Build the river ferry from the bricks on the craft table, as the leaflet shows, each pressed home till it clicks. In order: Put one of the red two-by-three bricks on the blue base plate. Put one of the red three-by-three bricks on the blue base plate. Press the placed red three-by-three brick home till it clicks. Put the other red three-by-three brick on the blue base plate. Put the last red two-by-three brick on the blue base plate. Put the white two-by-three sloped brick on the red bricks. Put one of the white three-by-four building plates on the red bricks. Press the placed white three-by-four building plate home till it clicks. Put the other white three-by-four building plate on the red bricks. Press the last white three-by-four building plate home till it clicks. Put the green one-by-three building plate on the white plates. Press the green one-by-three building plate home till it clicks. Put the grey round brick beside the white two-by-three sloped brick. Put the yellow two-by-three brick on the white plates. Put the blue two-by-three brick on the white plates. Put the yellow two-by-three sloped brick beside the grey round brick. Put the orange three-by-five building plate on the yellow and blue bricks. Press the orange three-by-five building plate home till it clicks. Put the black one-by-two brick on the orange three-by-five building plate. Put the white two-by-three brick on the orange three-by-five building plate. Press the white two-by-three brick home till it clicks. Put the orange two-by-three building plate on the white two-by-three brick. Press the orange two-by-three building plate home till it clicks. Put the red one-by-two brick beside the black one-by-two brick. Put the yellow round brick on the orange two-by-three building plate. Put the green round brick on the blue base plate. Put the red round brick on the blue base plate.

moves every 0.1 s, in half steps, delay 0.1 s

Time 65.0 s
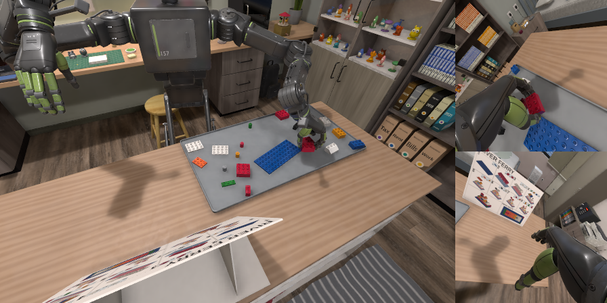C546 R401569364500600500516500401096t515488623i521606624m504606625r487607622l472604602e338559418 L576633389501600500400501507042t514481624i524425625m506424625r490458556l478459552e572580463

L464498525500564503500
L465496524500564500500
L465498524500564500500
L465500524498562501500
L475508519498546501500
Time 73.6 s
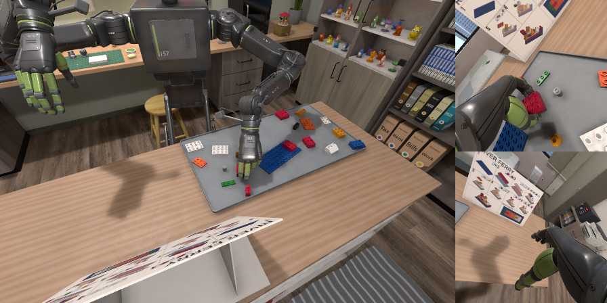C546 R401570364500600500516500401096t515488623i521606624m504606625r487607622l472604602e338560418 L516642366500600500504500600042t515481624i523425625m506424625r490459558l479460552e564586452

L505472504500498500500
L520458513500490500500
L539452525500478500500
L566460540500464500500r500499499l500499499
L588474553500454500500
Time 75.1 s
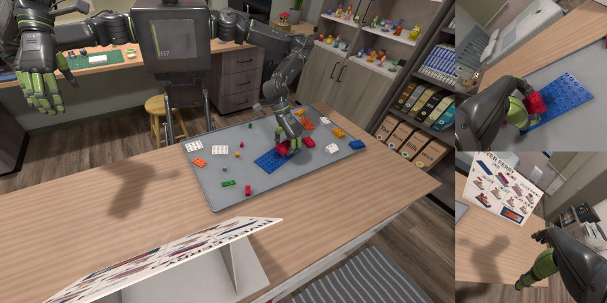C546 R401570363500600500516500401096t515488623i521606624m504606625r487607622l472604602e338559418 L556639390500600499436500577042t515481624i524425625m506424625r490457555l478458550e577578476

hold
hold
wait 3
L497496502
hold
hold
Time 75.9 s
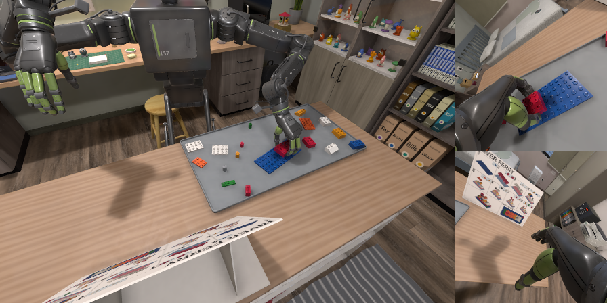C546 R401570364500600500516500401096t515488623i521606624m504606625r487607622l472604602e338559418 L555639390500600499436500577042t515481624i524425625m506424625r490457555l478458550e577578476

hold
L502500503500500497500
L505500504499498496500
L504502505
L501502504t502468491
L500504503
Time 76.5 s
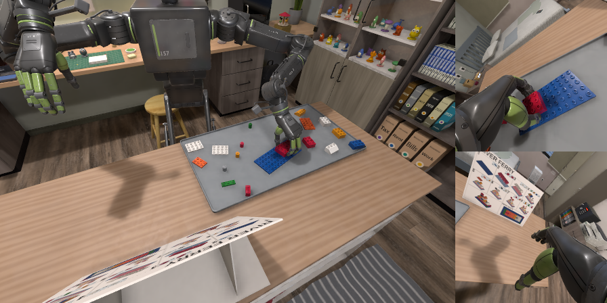C546 R401570364500600500516500401096t515488623i521606624m504606625r487607622l472604602e338559418 L556639390502600499436502577042t515481624i524425625m506424625r490457555l478458550e577578476

L498504501
L498504501
L500504503
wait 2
L500500503
L500496503
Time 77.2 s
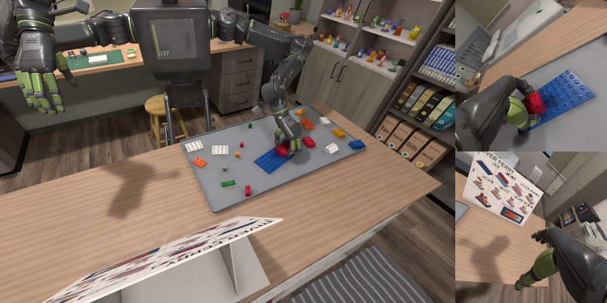C546 R401570364500600500516500401096t515488623i521606624m504606625r487607622l472604602e338559418 L556640390502600499436502576042t514481624i524425625m506424625r490457555l478458550e577578476

L500494503
L498494501500498500500
L498496501
L498498501
L500502503
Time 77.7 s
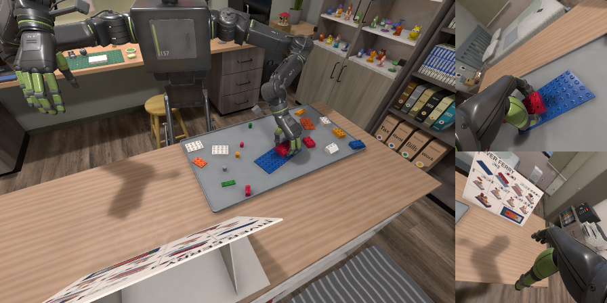C546 R401570364500600500516500401096t515488623i521606624m504606625r487607622l472604602e338559418 L556640390502600499435501576042t514481624i524425625m506424625r490457555l478458550e577578476

L500504503
L498506501
L498512501
L498516501
L500520503
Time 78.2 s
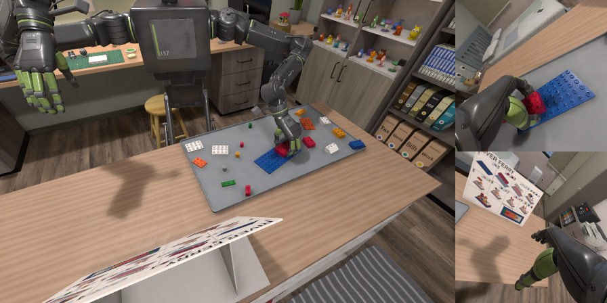C546 R401569364500600500516500401096t515488623i521606624m504606625r487607622l472604602e338559418 L556641390502600499435502576042t513482624i524425625m506425625r490457555l478458550e577579476

L500526503
L500532503t504467490i498516496
L500538503
L501542504
L501544504
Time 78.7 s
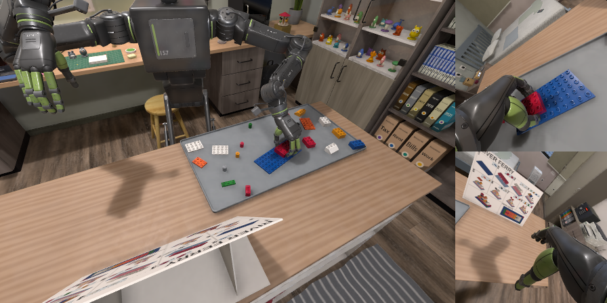C546 R400569364500600500516500401096t515488623i521606624m504606625r487607622l472604602e338559418 L556641390501600498435502576042t513482624i523426625m506425625r490457555l478458550e576579475

hold
hold
L501520504t502483497i500508499m500508498
L501502504t500499500i500500501m500500501
L500498503t499502500i500498500m500498500
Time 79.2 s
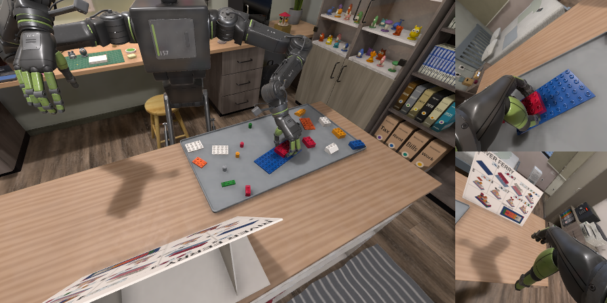C546 R401570364500600500516500401096t515488623i521606624m504606625r487607622l472604602e338560418 L556641390501600500435501576043t513483624i523425625m506425625r490457555l478458550e577579476

L498498504t499504500i500496500m500496500
Lt500507500i500492500m500492500r500501502l500501501
Lt501506500i500491500r500502506l500501503
Lt502503500i500492500m500497500r500501505l501502506
Lt502500500i500498500r500501503l501501504
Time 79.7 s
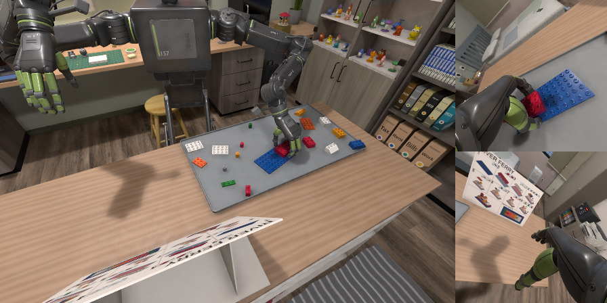C546 R401569364500600500516500401096t515488623i521606624m504606625r487607622l472604602e338559418 L556641390502600499435501576060t514491624i523416625m506417625r490459560l478460554e577579476

L500490500i500501500m501500500r500501505
L500482500i500503500l500500502
L500478503r500500504
L500480503
L498480501l500500502
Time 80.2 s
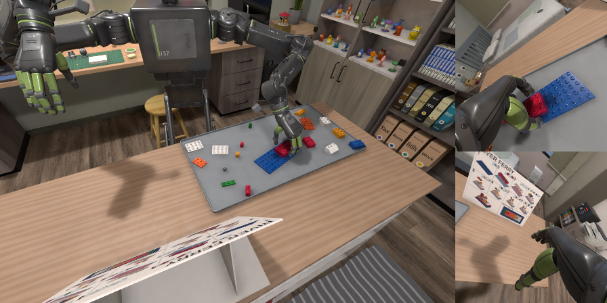C546 R401569364500600500516500401096t515488623i521606624m504606625r487607622l472604602e338559418 L556637390502600499435502576058t515490624i523417625m507417625r490460565l478460557e577578476

L502480499
L521486484
L539492472500500503500l501500501
L536498475
L522500486500500503500
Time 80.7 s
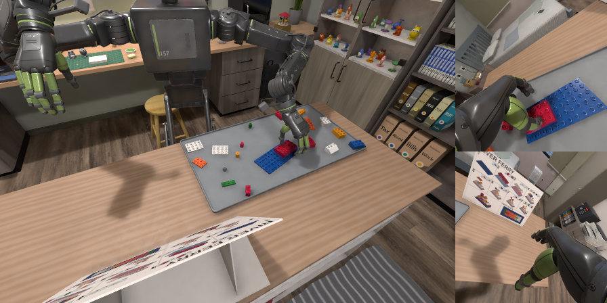C546 R401570363500600500516500401096t515488623i521606624m504606625r487607622l472604602e338559418 L562635386500600500435500576058t515490624i523417625m507417625r490460566l479461559e577577475

L511504494
L503508500e499498496
L500516503e499500496
L500524503e498506497
L498532504t502498501e496510495
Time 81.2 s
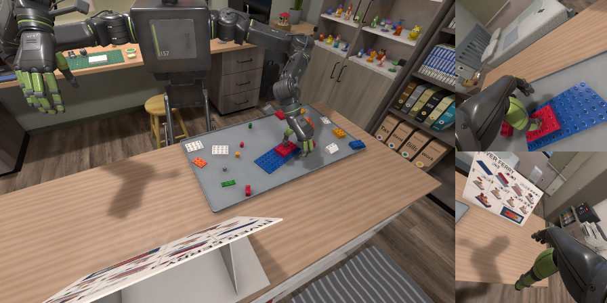C546 R401569364500600500516500401096t515488623i521606624m504606625r487607622l472604602e338559418 L564637384499600499435500576059t513491624i523417625m507417625r490460566l479461559e577577475

L500534503
L499534506
L500536507t504496501
Lt505496501
Lt505495501
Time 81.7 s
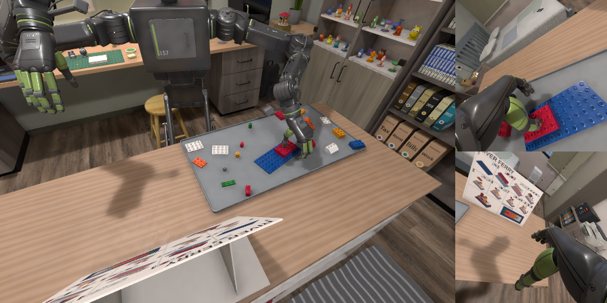C546 R400569364500600500516500401096t515488623i521606624m504606625r487607622l472604602e338560418 L563637384498600500435499576059t513491624i523417625m507417625r490460566l479461559e577577474

Lt505495502
Lt506495502
L499532506t506494502
L499518506t507494501
L499502506
L502488506496502495500
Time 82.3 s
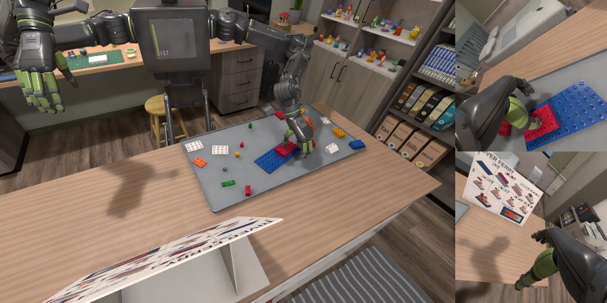C546 R401569364500600500516500401096t515488623i521606624m504606625r487607622l472604602e338560418 L563637385498600501435498576057t514489625i523417625m507417625r490460566l479461559e577577475

L500478510496506495500
L499476528498520497500
L500482550499536498500t498502499
L503488570500550500500t496503499
L505494582498560501500t496504499
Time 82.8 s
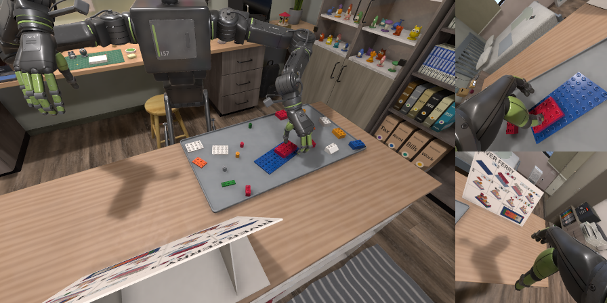C546 R401570363500600500516500401096t515488623i521606624m504606625r487607622l472604602e338559418 L564633392500600500452500588054t518486625i523417625m507417625r490460566l479461559e580571488

L505498586498566501500
L504500585500566500500t499501500
L504498578501560502500
L502496569501554502500
L504498565500550500500
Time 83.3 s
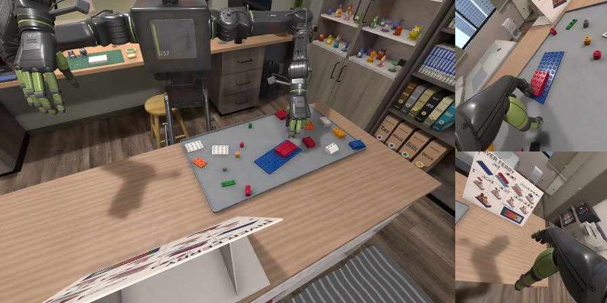C546 R401569364500600500516500401096t515488623i521606624m504606625r487607622l472604602e338559418 L565633414500600500508500600057t515489624i523417625m507417625r490460566l479461559e579558510

L504500565500550500500
L505498566500550500500e489490541
L503496570500556500500
L502498579500564503500
L501498584500568503500
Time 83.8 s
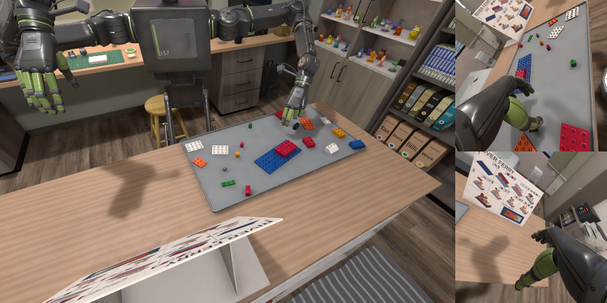C546 R401569364500600500516500401096t515488623i521606624m504606625r487607622l472604602e338559418 L567633433501600500554500584057t515489624i523417625m507417625r490460566l479461559e576554520

L503496586500568500500
L503502573500558500500
L502508552501540502500
L500510530503524500500
L498512514502512499500
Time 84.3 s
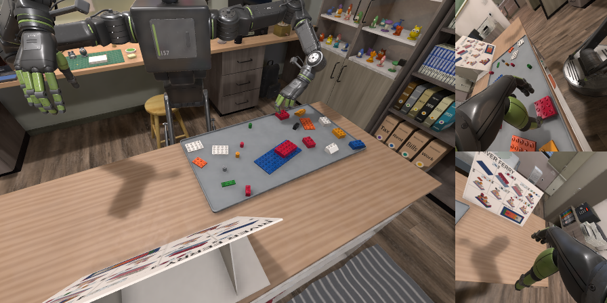C546 R401569364500600500516500401096t515488623i521606624m504606625r487607622l472604602e338559418 L567634451500600499588501548057t515489624i523417625m507417625r490460566l479461559e574553524

L498510504
hold
L500500500
hold
hold
L498500501
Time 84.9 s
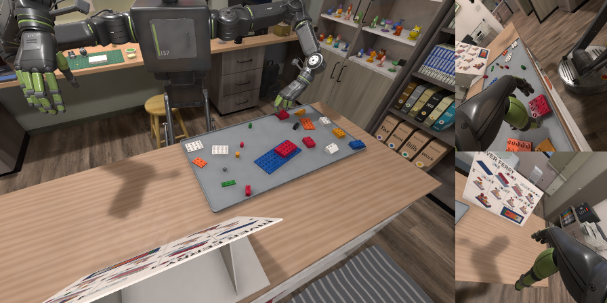C546 R401569364500600500516500401096t515488623i521606624m504606625r487607622l472604602e338559418 L568636452500600499589500545057t515489624i523417625m507417625r490460566l479461559e574554524

L500508503500502500500
L501516502
L501522502
L498522501
L498516501
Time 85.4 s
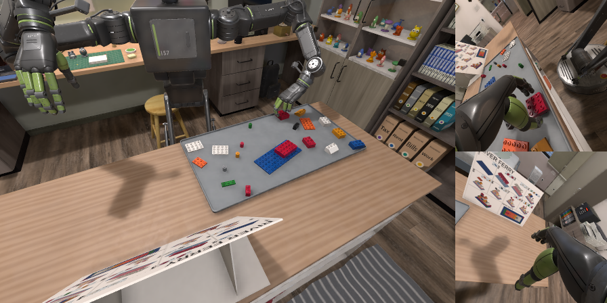C546 R401569364500600500516500401096t515488623i521606624m504606625r487607622l472604602e338559418 L568641452500600500590500544057t515489624i523417625m507417625r490460566l479461559e575555522

L498508501t500494500i501506500m500506500
L498504501t500488500i501512500m500512500
Lt500488500i500512500m500512500
Lt500497500i499501500m499500500
Lt501485497i499505499m499504498r500500498l500500498
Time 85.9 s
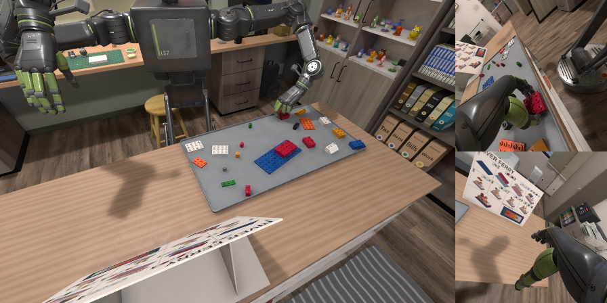C546 R401569364500600500516500401096t515488623i521606624m504606625r487607622l472604602e338559418 L568642452500600499590501544044t515484625i524425626m507425626r490460566l479461559e576555521

L500500500t502473493i499511497m499510496r500500497
Lt503469491i499515497m500514496l501500497
Lm500514496r500500497
Lt502468490i498518496m500517495r500500497l501499498
L497496500l500500498
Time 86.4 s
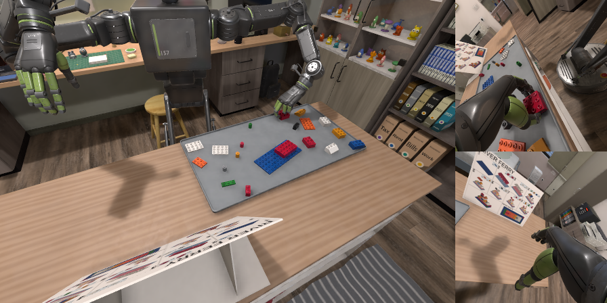C546 R401569364500600500516500401096t515488623i521606624m504606625r487607622l472604602e338559418 L568643452500600499590500544042t516481624i524424625m507424625r490460562l479460556e576555521

L497486500r500500497l500500498
L498472497499498498500
L493458485499488498500r500499497l500499498
L489450468500476500500
L482456446500458500500
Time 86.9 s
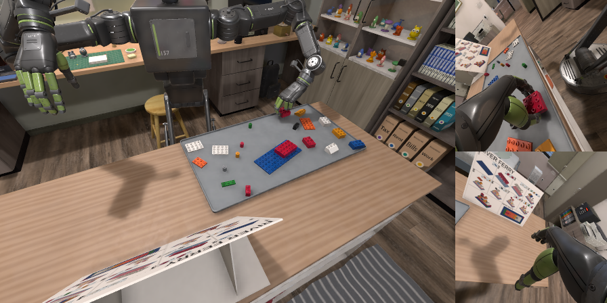C546 R401569364500600500516500401096t515488623i521606624m504606625r487607622l472604602e338559418 L567635448500600499585500552042t515481624i524424625m507424625r490459558l479459553e574553523

L475470428500444500500r500499498l500499498
L473484418502438499500
L473494418500438500500
L475498424498444501500r499498499
L476498433498450501500
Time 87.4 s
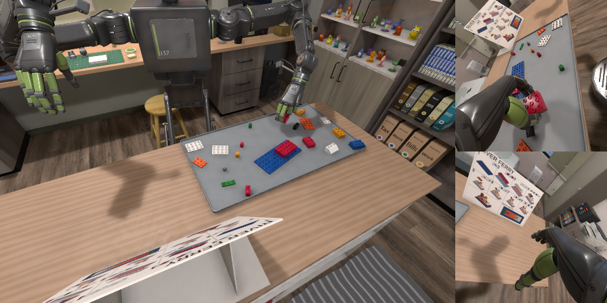C546 R401569364500600500516500401096t515488623i521606624m504606625r487607622l472604602e338559418 L561631427501600500546500589042t515481624i524424625m507424625r490458556l478458551e577554517

L478498439500452500500
L477498440500452500500
L478498439500452500500
L478498431499448498500
L476498423499440498500
